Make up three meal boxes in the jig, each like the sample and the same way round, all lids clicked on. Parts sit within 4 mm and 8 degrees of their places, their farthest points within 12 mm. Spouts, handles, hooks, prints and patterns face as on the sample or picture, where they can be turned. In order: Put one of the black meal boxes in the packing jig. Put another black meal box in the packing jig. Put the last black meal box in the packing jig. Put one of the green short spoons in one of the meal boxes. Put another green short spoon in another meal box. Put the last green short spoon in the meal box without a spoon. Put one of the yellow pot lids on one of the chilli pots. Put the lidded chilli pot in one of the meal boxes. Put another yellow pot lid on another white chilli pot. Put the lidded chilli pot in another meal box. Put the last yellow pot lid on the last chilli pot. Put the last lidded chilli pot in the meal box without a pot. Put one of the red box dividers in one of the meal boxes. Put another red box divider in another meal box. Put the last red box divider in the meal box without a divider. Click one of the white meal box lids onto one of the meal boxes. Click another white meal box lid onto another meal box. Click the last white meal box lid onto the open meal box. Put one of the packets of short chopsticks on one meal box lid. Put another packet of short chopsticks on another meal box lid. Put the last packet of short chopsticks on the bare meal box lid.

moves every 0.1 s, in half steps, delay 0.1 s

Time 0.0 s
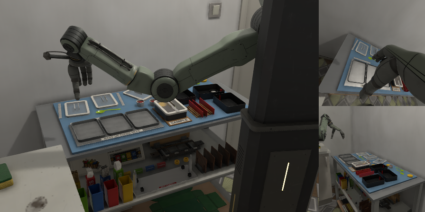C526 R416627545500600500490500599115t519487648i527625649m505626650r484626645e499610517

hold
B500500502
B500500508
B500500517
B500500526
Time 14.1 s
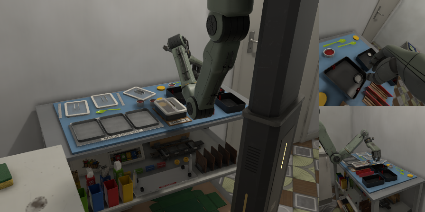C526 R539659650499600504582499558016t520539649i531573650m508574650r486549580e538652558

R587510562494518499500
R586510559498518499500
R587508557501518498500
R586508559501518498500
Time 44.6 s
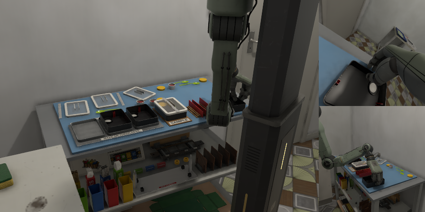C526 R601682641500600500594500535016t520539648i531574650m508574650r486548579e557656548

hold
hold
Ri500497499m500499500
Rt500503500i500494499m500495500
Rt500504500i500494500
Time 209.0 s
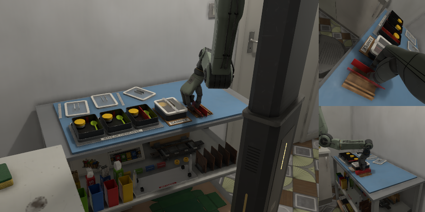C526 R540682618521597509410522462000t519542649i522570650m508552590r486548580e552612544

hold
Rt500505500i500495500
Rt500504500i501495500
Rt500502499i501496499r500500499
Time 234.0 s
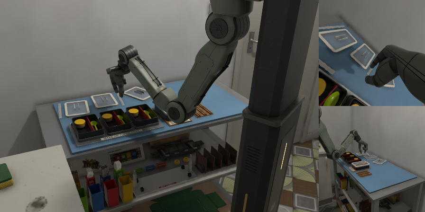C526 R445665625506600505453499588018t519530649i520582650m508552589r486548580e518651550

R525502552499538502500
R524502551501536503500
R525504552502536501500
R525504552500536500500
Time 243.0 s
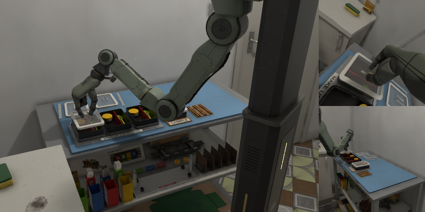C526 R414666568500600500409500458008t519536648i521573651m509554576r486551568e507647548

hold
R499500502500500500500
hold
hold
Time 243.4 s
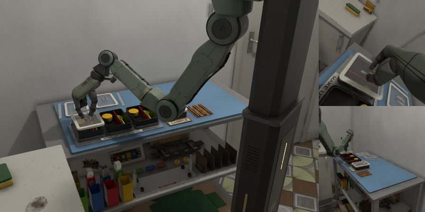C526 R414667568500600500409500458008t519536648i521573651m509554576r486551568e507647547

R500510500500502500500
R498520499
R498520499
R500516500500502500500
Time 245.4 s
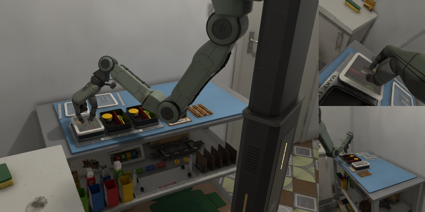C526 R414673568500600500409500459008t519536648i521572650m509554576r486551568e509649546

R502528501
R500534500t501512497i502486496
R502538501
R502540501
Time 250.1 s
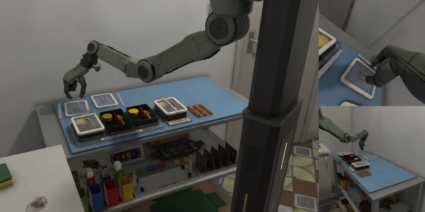C526 R390670623497599510405501470018t519530649i520582650m508552590r486548580e486616576

hold
R500502500
hold
hold
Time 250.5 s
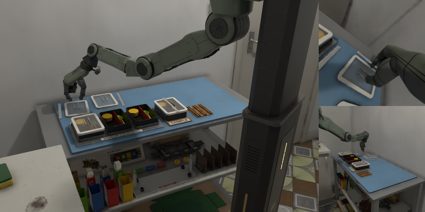C526 R389673625497599511404500470018t519530649i520582650m508552590r486548580e485614577

R500510500
R499522502
R499530502
R500532500
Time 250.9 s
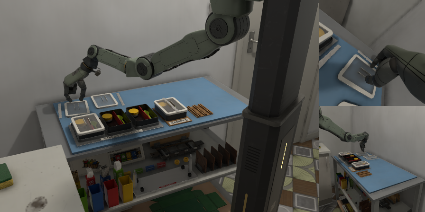C526 R389676625497599512404500470018t519530649i520582650m508552590r486548580e485614577

R501532498
R500528500
R500518500
hold
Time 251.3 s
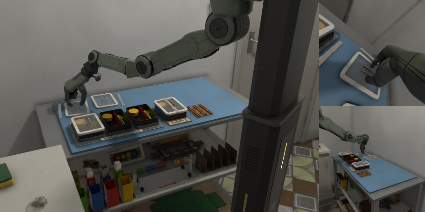C526 R389683625497599511404500470018t519530649i520582650m508552590r486548580e484613578

hold
R500502500
Rt500504500i500497500
Rt500505500i500496500
Ri500496500
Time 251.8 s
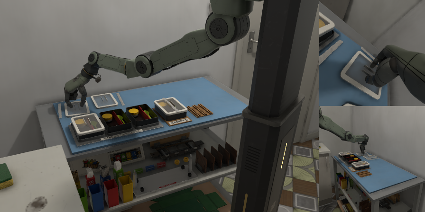C526 R389683625496599512404500470017t519531649i520582650m508552590r486548580e484612578

Rt500504500i500495500
Rt500499500i501495500
Ri501495500
Ri501494500
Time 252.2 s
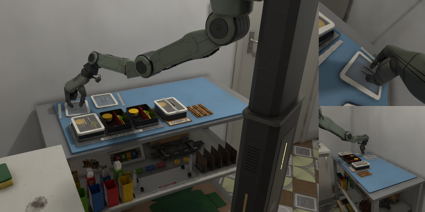C526 R389683625496599512404500470012t519533649i521577650m508552590r486548580e484612578

Ri500494500
Ri500494500
Ri501493500
Ri501493500
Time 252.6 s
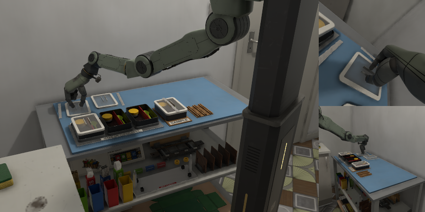C526 R389683625496599512404500470012t519531649i521573651m508552590r486548580e484612578

Ri501492500
Rt501504499i501495498
Rt501510498i501492497m500500498r500500498
Rt501516496i502488495m500499496r500500496
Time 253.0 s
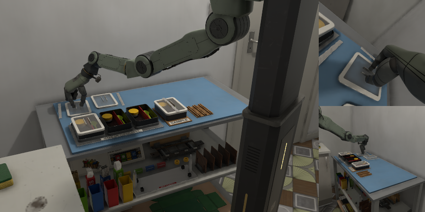C526 R389683625496599512404500470011t519530649i521568652m508552590r486548580e484612578

Rt501517496i502486495
Rm500500496r500500496
Rm500500496r500500497
Rm500500496r500500497
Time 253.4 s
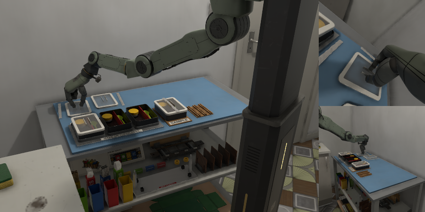C526 R389683625496599512404500471009t519531649i522568651m508552585r486548575e484612578

Rm500500496r500501497
hold
R500490500m500500496r500501497
R501472498
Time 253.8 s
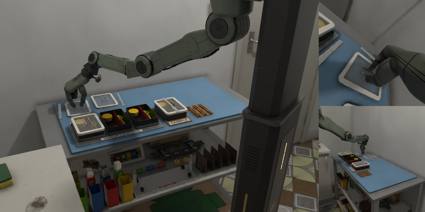C526 R389683625496599512404500471009t519531649i522568651m508552581r486549572e484612578

R505450496t502515497m500501497r500501497
R513434489
R525438480500498500500
R540458468500496500500m500501498r500502499
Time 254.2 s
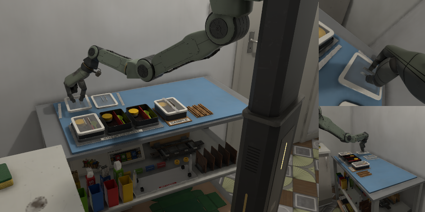C526 R390673624496599512404500471009t518532649i522568651m508553577r486550569e486617576

R548474461498496499500
R556482456498496499500
R563486451499496497500
R570488443499494497500
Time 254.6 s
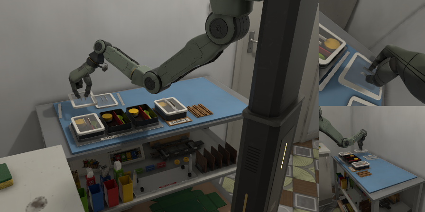C526 R402666614495599512405499468010t519532649i522568651m508554576r486552568e497633568

R575488439498494499500
R578488437498494499500
R579488435498494499500
R579488435497494498500
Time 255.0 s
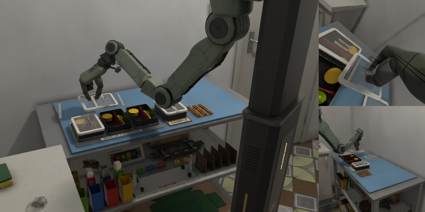C526 R416663603494599512407499464010t519532649i522568651m508554576r486552568e506642561

R579490435498494496500
R578494437499494497500
R572506440498494499500
R560520449497494498500
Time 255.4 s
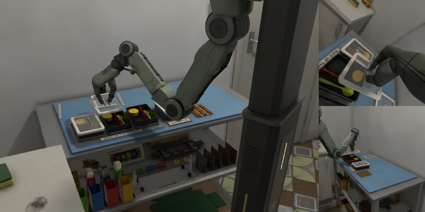C526 R436661587494599512408499460010t519532649i522568651m508554576r486552568e520653549

R536530470
R514532487t503515496
R504518498
hold
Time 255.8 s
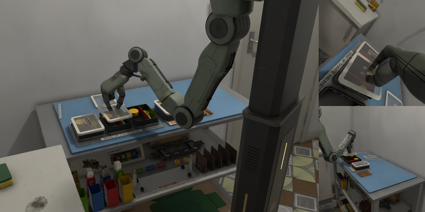C526 R443666581494599511409499458010t519532649i522568651m508554576r486552568e526655545

R500500500
hold
R500504500
R500512500500506500500
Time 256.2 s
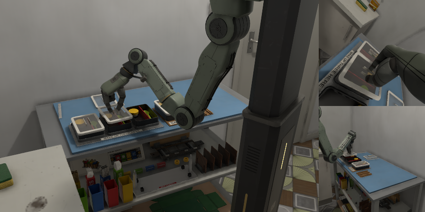C526 R443667581494599511409499458010t519532649i522568651m508554576r486552568e526655545

R500520500500510500500
R500520500
R500518500500502500500
R500516500
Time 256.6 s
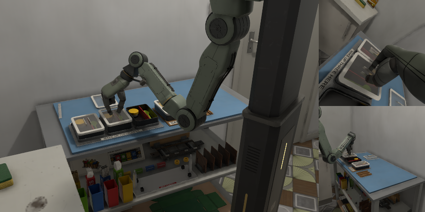C526 R443670581495599511407499462010t519532649i522568651m508554576r486552568e528656543

R500512500
R500506500
hold
hold
R500508500
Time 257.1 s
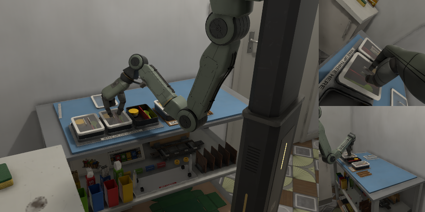C526 R443673581495599511407499463010t519532649i522568651m508554576r486552568e529657542

R500514500
R500522500
R500528500
R500536500
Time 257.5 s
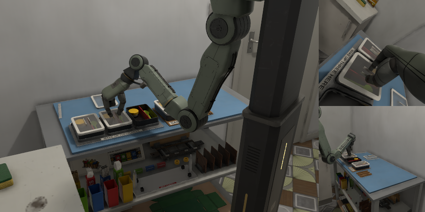C526 R443673581494599511407498463010t519531649i522568651m508554576r486552568e529657542

R500540500
R502540501499500497500
R502538501
R502528501
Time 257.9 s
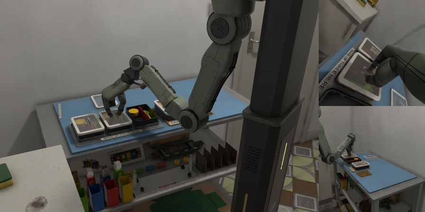C526 R443673581493599511407498463010t519531648i522567650m508554576r486552568e529657541

R502514501
R502502501
R500492500
R500490500
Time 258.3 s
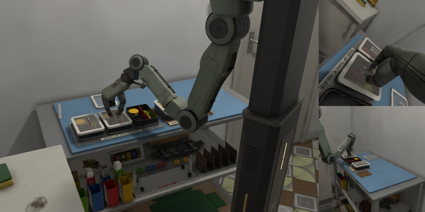C526 R443673581494599511407499463010t519531648i522568651m508554576r486552568e529657542

hold
hold
hold
R500504500
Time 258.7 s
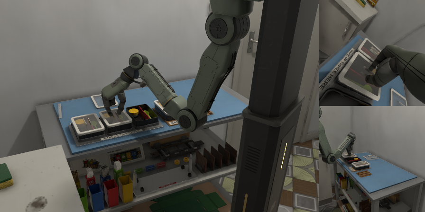C526 R443672581495599511407499463010t519532648i522568651m508554576r486552568e529657542

R500508500t501511498i502489497
Rt500504499i500496499
R500502500t500499500i500500499
Ri500501500
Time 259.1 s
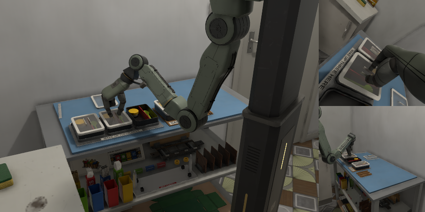C526 R443673581495599511407499463011t519531649i521568651m508554575r486552568e529657542

Rt500499500
Ri500501500
Rt500497500i499503500
Rt501494500i499509499m500499503r500498503
Rt500495500i498514499m500499505r500497507
Rt500499500m500497507r500497508
